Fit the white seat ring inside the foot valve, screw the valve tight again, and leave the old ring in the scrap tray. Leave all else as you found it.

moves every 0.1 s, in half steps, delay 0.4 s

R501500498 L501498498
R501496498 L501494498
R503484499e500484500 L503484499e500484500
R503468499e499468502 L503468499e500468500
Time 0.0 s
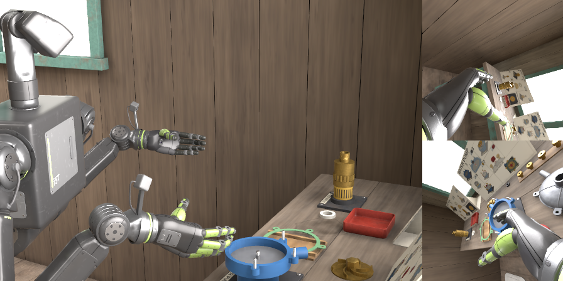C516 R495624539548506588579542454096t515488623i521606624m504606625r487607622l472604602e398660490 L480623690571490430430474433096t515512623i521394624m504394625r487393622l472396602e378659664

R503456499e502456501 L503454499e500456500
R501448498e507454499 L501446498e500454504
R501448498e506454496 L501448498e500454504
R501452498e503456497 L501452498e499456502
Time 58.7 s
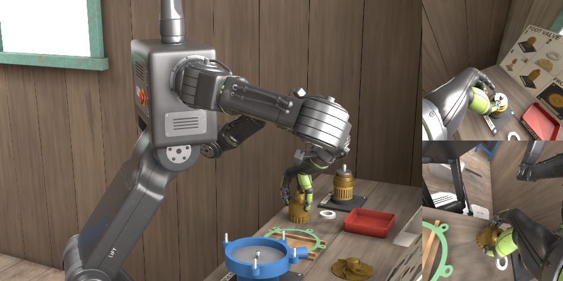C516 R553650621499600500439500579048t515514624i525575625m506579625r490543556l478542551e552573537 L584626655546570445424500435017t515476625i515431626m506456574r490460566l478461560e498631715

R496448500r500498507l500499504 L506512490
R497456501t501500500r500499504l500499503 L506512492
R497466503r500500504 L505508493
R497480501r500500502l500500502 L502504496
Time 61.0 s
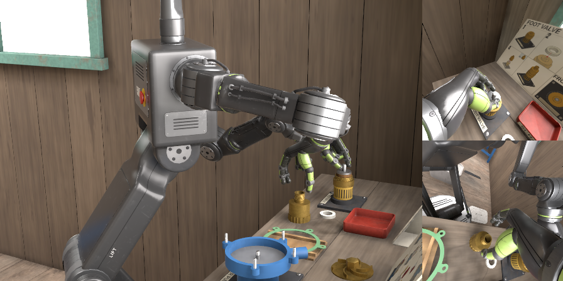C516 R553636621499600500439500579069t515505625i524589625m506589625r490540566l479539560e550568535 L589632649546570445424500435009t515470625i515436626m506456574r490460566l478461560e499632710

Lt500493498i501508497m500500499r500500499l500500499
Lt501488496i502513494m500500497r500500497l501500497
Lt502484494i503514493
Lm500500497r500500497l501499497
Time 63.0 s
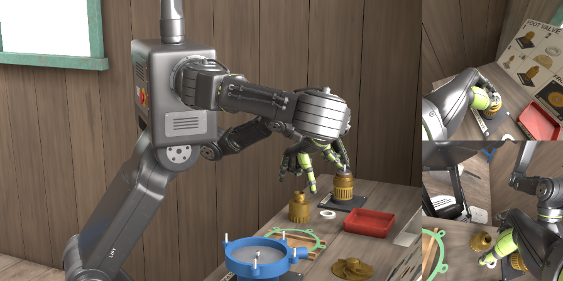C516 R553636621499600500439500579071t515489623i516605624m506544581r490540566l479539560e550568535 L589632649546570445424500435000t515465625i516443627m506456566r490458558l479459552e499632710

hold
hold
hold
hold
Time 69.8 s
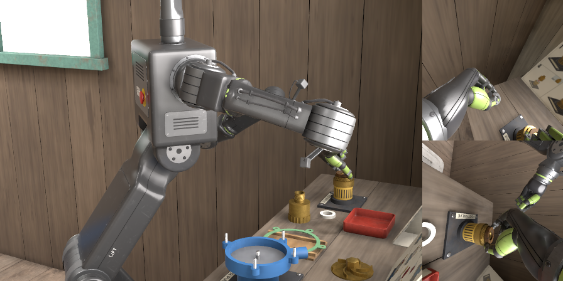C516 R589639649559578523464500593023t515520624i515573626m506544570r490540562l479539556e557577545 L589624685555569453435500424000t516464625i516444626m506455563r490457556l478458551e493628730

R504460476502502501500
R510470450502504501500
R516486424500506500500
R522506410500510500500
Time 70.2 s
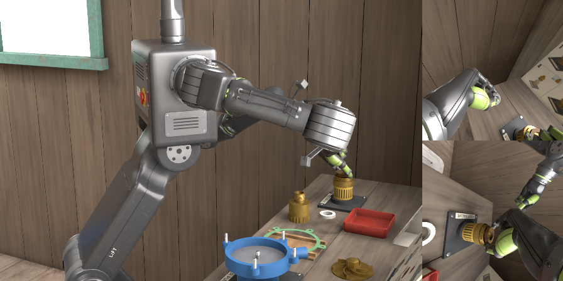C516 R589637649558578522464501593023t515520624i514573625m506544569r490541561l479540555e557576545 L589624685555569453435500424000t515465625i516444626m506455563r490457556l478458551e493628730

R523524408500512500500
R524538412500510500500t499505500
R525544415500510500500
R523544419498510499500
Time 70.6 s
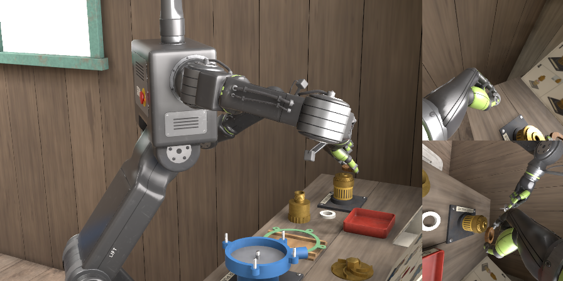C516 R592632638559578521466500594023t515520624i514573625m506544568r490541561l479540555e552570537 L589624685555569453435500424000t515465625i516444626m506455563r490457556l478458551e493628730

R520542426498510499500
R514536445
R508534471498502499500
R502526490
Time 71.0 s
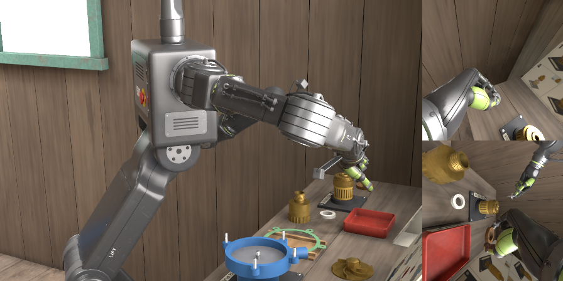C516 R597639619560578517474499596023t515520624i514573625m506544568r490541561l479540555e542569528 L589624685555569453435500424000t515465625i516444626m506455563r490457556l478458551e493628730

hold
hold
hold
Lt503483495i503518493
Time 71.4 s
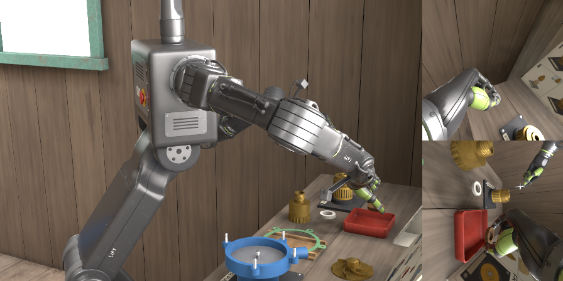C516 R600648606560578514478500598023t514520625i514573625m506544568r490541561l479540555e538571525 L589624685555569453435500424000t515465625i516444626m506455563r490457556l478458551e493628730

hold
hold
R497502503
R496506505e507500505
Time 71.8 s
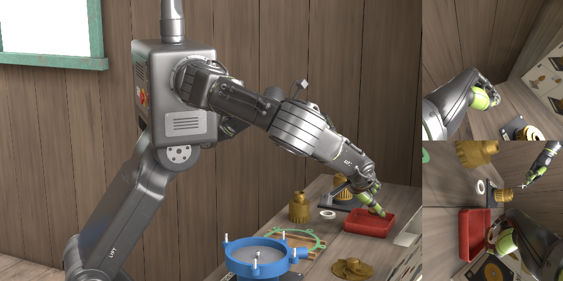C516 R600650606561578514478500598023t514520625i514573625m506544568r490541561l479540555e538572525 L589624685555569453435500424000t515465625i516444626m506455563r490457556l478458551e493628730

R496508505e508498506
R498508506501500498500
R496510505
R496508505
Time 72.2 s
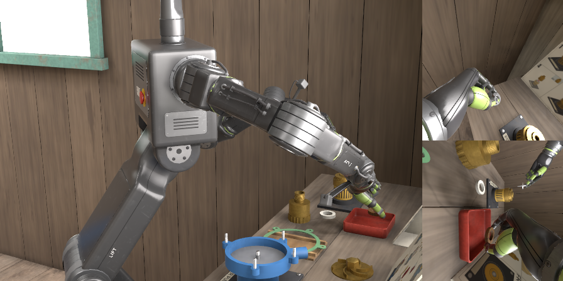C516 R600650606560579514478500598023t514520625i514573625m506544568r490541561l479540555e538572526 L589624685555569453435500424001t515465625i516444626m506455563r490457556l478458551e493628730

R497506503
R497508501
R497508501
R497508501
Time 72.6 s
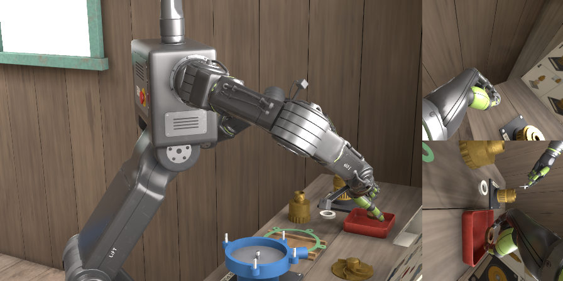C516 R600653607561578514478500597023t514520625i514573625m506544568r490541561l479540555e540573527 L589624685555569453435500424001t515465625i516444626m506455563r490457556l478458551e493628730

R499510502
R499508502
R497508501
R497508501
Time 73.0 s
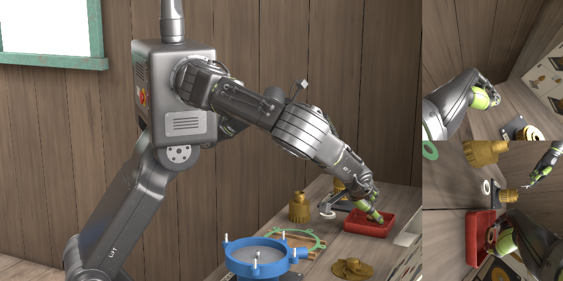C516 R600655607561578514478500597023t514520625i514573625m506544568r490541561l479540555e540574527 L589624685555569453435500424001t515465625i516444626m506455563r490457556l478458551e493628730

R497508501
R497508501
hold
R497496501
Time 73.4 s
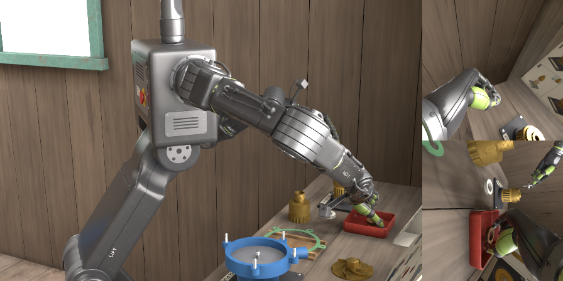C516 R600657607561578514478500597023t514520625i514573625m506544568r490541561l479540555e540576527 L589624685555569453435500424001t515465625i516444626m506455563r490457556l478458551e493628730

hold
hold
hold
hold
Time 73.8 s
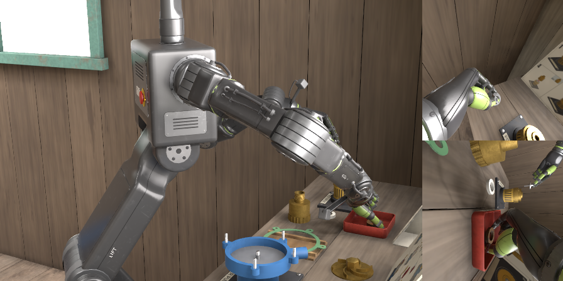C516 R600659607561578514478500597023t513520624i514573625m506544568r490541561l479540555e540577528 L589624685555569453435500424001t515465625i516444626m506455563r490457556l478458551e493628730

hold
Rt502503500i501497500
Rt500501500i500499500
Rt500498500i500501500
Rt500496500i500503500
Rt500493500i500506500m500500501r500500501
Rt501494500m500500503r500500502l500500502
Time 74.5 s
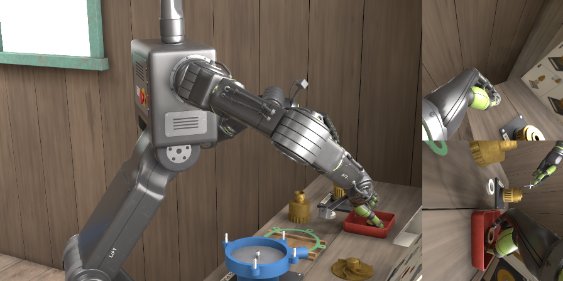C516 R600658607561578514478500597023t514520625i515573625m506544568r490541561l479540555e540577528 L589624685555569453435500424001t515465625i516444626m506455563r490457556l478458551e493628730

Rt501497500m500500504l500499503
Rm500500504r500500502
Rt502500500r500500502l500499502
Rt502501500m500500502l500500502
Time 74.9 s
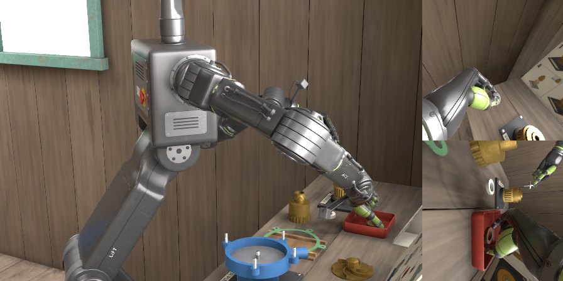C516 R600658607561578514478500597029t513516625i515576626m506544569r490541561l479540555e540577528 L589624685555569453435500424001t515465625i516444626m506455563r490457556l478458551e493628730

R497492501r500500502
R497480503t502501500
R497468503
R497462501t499500500
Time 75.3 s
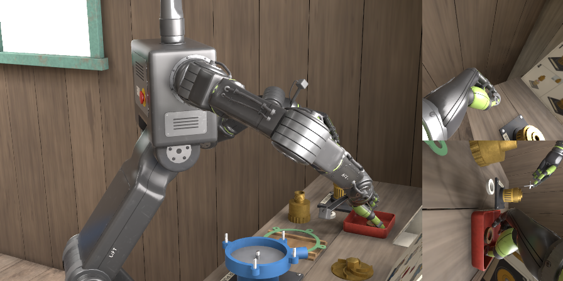C516 R600658607561578514478500597033t514513624i514580626m506544573r490541564l479539558e540577528 L589624685555569453435500424001t515465625i516444626m506455563r490457556l478458551e493628730

R491460505t499500500
R478454517502500501500
R464456528500500504500
R453468539496498516500
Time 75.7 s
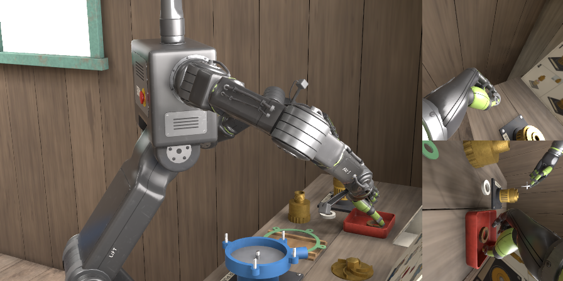C516 R600654607561578514478500597033t516514624i514580626m506544574r491541566l478539560e540574527 L589624685555569453435500424001t515465625i516444626m506455563r490457556l478458551e493628730

R453482541494498526500
R458490539492500534500
R465492533492500536500
R465492531492498536500e534488527
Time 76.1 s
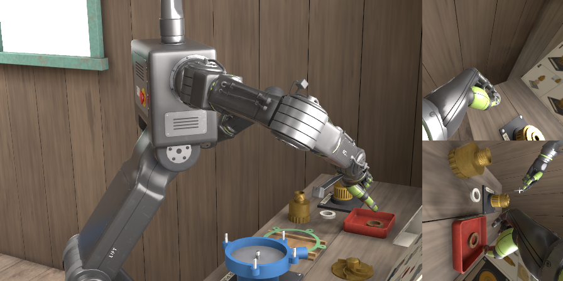C516 R595646611559580514478500597033t515514624i514580626m506544574r491541566l478539560e539569526 L589624685555569453435500424001t515465625i516444626m506455563r490457556l478458551e493628730

R465492531492498536500
R467494532491498537500
R467498532491500537500
R468506530492500536500
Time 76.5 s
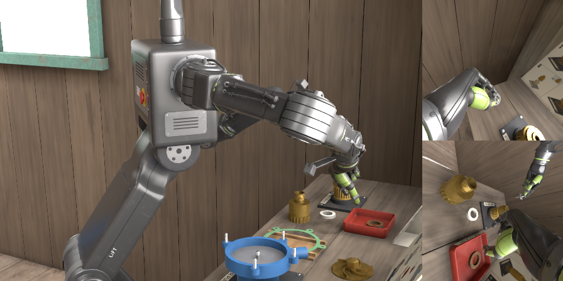C516 R586644618538592509477500597033t515514624i514580626m506544574r491541566l478539560e544568529 L589624685555569453435500424001t515465625i516444626m506455563r490457556l478458551e493628730

R475516524492498529500
R483528515495498517500
R492530508500500506500
R495518502
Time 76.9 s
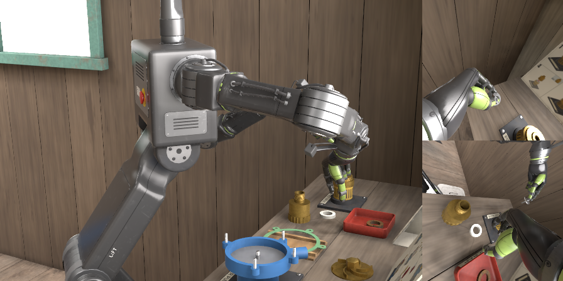C516 R578644624512599503477500597033t515514624i514580626m506544574r491541566l478539560e551567536 L589624685555569453435500424001t515465625i516444626m506455563r490457556l478458551e493628730

R498504499500500500500
hold
hold
Ri501501500
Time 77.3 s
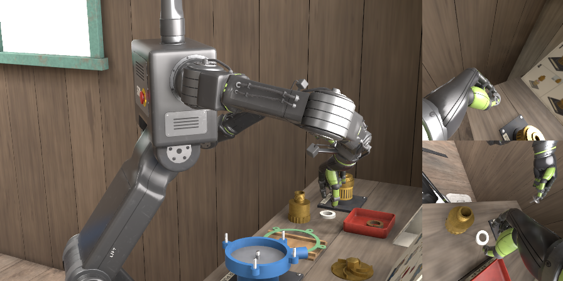C516 R575650627500600500476500597033t515514624i514580626m506544574r490541566l478539560e556570542 L589624685555569453435500424001t515465625i516444626m506455563r490457556l478458551e493628730

Rt500496501i502506501m499500507
Rt500487501i504514501m499504525
Rt500479499i505518500m499528544
Rt500479498i506517499m500552542
Ri505511498m500554525
Ri504507498m502536506
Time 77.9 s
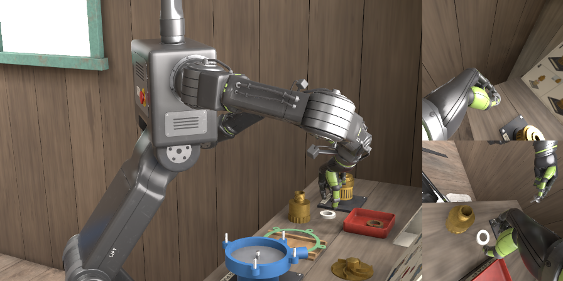C516 R575650627500600500476500597034t515513625i515581626m506543576r491541566l478539560e556570542 L589624685555569453435500424001t515465625i516444626m506455563r490457556l478458551e493628730

Rm501517500
Rm501507499
Ri500501500
hold
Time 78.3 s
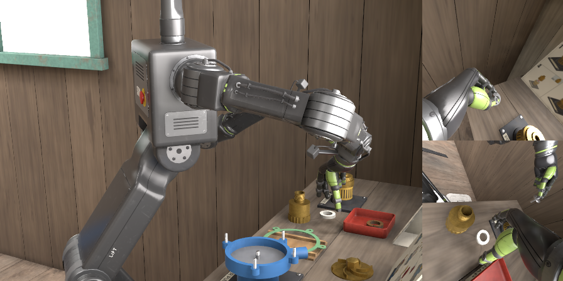C516 R575650627500600500476500597091t515490624i522602625m505589626r491541566l478539560e556570542 L589624685555569453435500424001t515465625i516444626m506455563r490457556l478458551e493628730

hold
hold
R497500501t500516501i500488501m500488500
R497502501
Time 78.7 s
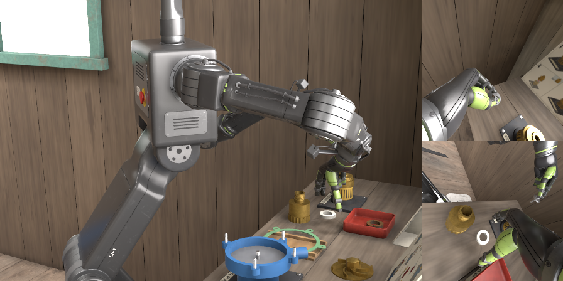C516 R575650627500600500476500597096t515488623i524606624m506606625r491541566l478539560e556570542 L589624685555569453435500424001t515465625i516444626m506455563r490457556l478458551e493628730

R497504501t500514500i500487500m500488500
R497506503t500511500i500489500m500488500
R497506503t500507500i500487500m500488500
R497506501t500504500i500499500m500497500
R497506501t501508500i500499500m500499500r500500499l500500499
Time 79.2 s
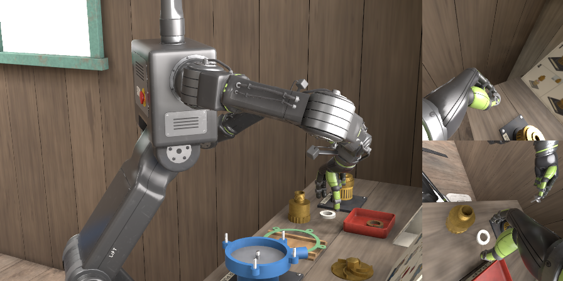C516 R575651627500600500476500597078t515502624i524595625m506596625r491541566l478539560e556571542 L589624685555569453435500424001t515465625i516444626m506455563r490457556l478458551e493628730

R497506501t500503500i500497500m500496500r499500500l501500500
R497504501t500502500i500496500m500497500
R497504501i500496500m500496500
R497506501t500503500i500499500m500499500
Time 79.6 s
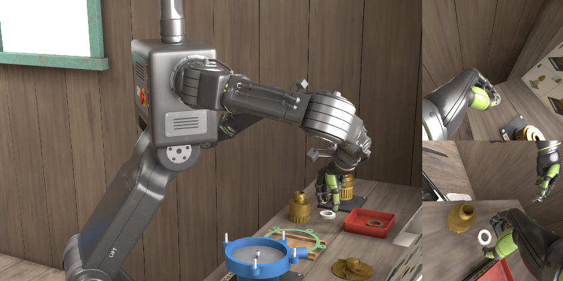C516 R575652627500600500476500597060t515510624i524585625m506586625r491541566l478539560e556571542 L589624685555569453435500424001t515465625i516444626m506455563r490457556l478458551e493628730

R498506499t500506500i500498500m500498500r500500497l500500498
R498506499t500502500r501500500l500499500e504500506
R497506501t500497500i500499500r500500501l500500501e503498503
R497506501l500500501e504500506
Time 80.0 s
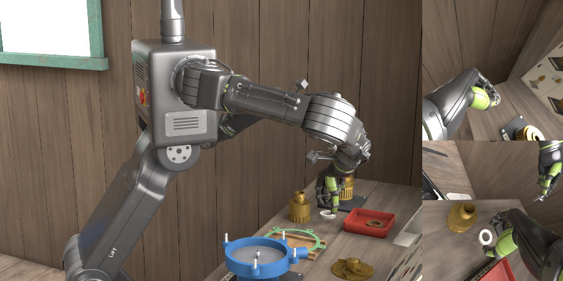C516 R574654627500600500476500597053t515514624i524581625m506582625r490541566l479539560e556572543 L589624685555569453435500424001t515465625i516444626m506455563r490457556l478458551e493628730

R497506501r500500501e501506503
R499504502e501506503
R497504501e501506503
R497504501e501504503
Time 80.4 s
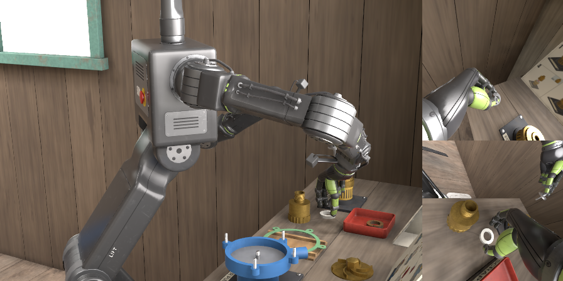C516 R574656627500600500476500597050t515515624i524580625m506581625r490540566l479539560e557572543 L589624685555569453435500424001t515465625i516444626m506455563r490457556l478458551e493628730

R497506501e501504503
R497506501e504500506
R498506499e501504503
R500506500e501506503
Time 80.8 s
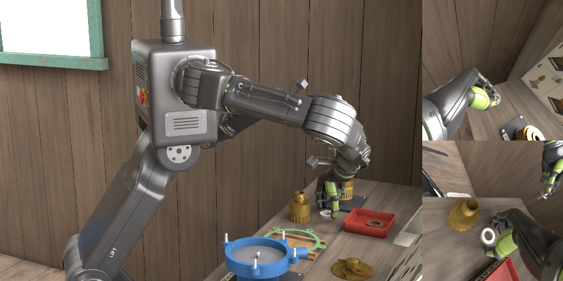C516 R574657627500600500476500597052t515513624i524580625m506581625r490540566l479539560e557573544 L589624685555569453435500424001t515465625i516444626m506455563r490457556l478458551e493628730

R498498499e500500500
hold
hold
R497498501
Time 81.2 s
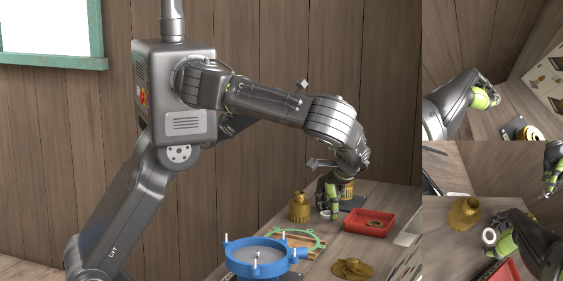C516 R574659627500600500476500597052t515513624i524580625m506581625r490540566l479539560e557574544 L589624685555569453435500424001t515465625i516444626m506455563r490457556l478458551e493628730

hold
hold
Rt500505500i500495500m500495500
hold
Rt500505500i500495500m500495500
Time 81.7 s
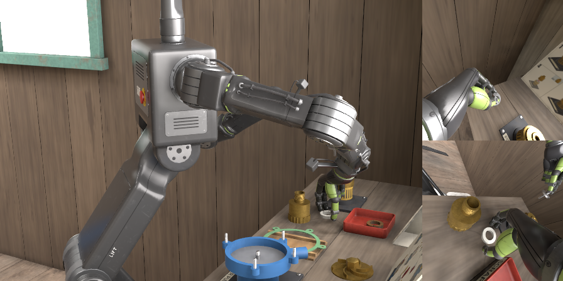C516 R574659627500600500476500597052t515513624i524580625m506581625r490540566l479539560e557573544 L589624685555569453435500424001t515465625i516444626m506455563r490457556l478458551e493628730

Rt500505500i500495500m500495500
Ri500495500m500495500
Rt500504500i500495500m500495500
Rt500501500i500499500m500495500
Rt499500500m500495500
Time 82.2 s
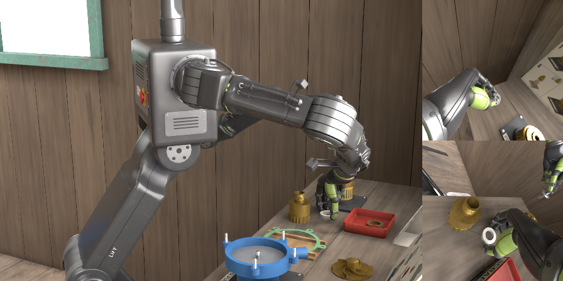C516 R574658627500600500476500597044t515517624i524575625m506576625r490540566l479539560e557573544 L589624685555569453435500424001t515465625i516444626m506455563r490457556l478458551e492628730

Rt500505499i500497499m500499499r500500499
Rt500507499r500500497l500500498
Rt501506499l501500497
Rm500498500r500500497
Ri499497500r500500497l501501498
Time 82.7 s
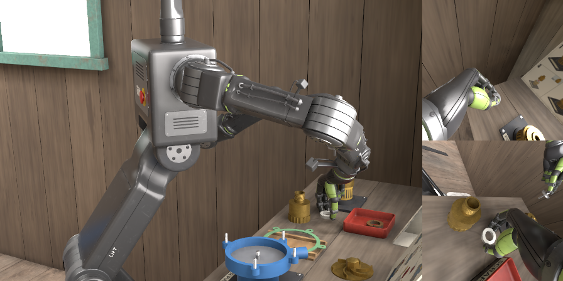C516 R574658627500600500476500597038t515518625i524572626m506570626r490540566l479539560e557573544 L589624685555569453435500424001t515465625i516444626m506455563r490457556l478458551e492628730

Rr500501498l500501498
hold
R498494499
R498484499 Lt503482494i503517494
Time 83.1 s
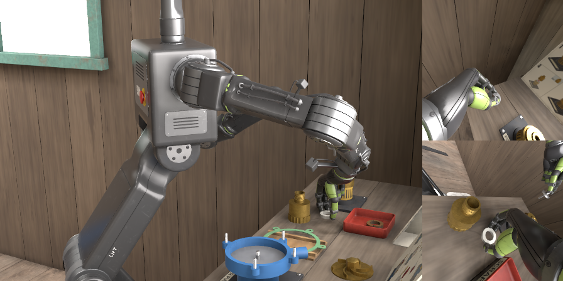C516 R574658627500600500476500597037t515519624i524571625m506571625r490540563l479539557e557573544 L589624685555569453435500424001t515465625i516444626m506455563r490457556l478458551e493628730

R497470501
R497458501t500506499m500498499r499500499
R500446506500496500500l500500499
R505430513500490500500i500496499
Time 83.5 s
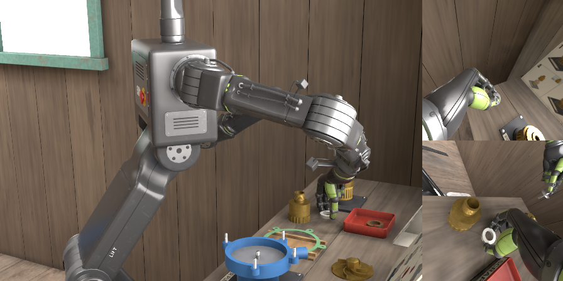C516 R574658627500600500476500597037t515519624i524571626m506571626r490541561l479540555e557573544 L589624685555569453435500424001t515465625i516444626m506455563r490457556l478458551e492628730

R514420528500484500500e518470520
R524418542500478500500m500497499r500501499e531468541
R533426557498476499500
R541440567498474499500t501507499
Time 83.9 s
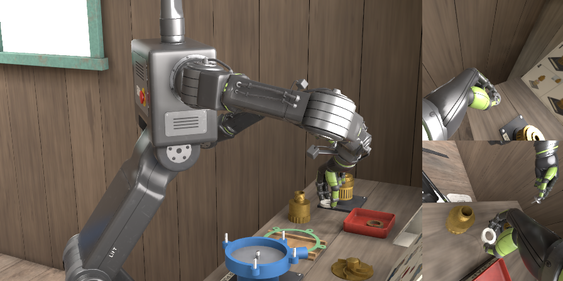C516 R575648628500600500474500597037t515519624i524571626m506571625r490541560l478540555e556570542 L589624685555569453435500424000t516465625i517444627m506455563r490457556l478458551e492628730

R545462569500476500500
R541484563500482500500
R529506545500488500500
R512520522
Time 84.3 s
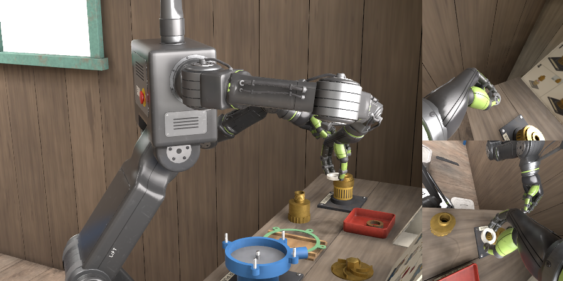C516 R581632637500600500459500591036t515519624i524570625m506570625r490542560l478540554e562564550 L589624685555569453435500424000t516465625i517444627m506455563r490457556l478458551e493628730

R502522505
hold
hold
R498498499
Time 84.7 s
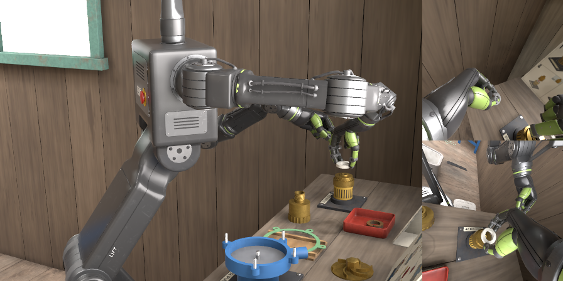C516 R589631649499600500448500585036t515519624i524571625m506570625r490542560l478540554e569565565 L589624685555569453435500424000t516465625i517444627m506455563r490457556l478458551e493628730

hold
hold
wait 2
R498498499
hold
